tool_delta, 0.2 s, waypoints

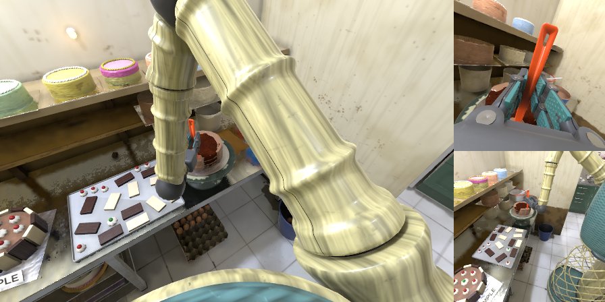R -128 492 587, 18 3 98, 98 0 -18, 18. Base. Camera 1642, 0 69 73, 100 0 0

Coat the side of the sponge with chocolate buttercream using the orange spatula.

R500525506532500498483 B500500500
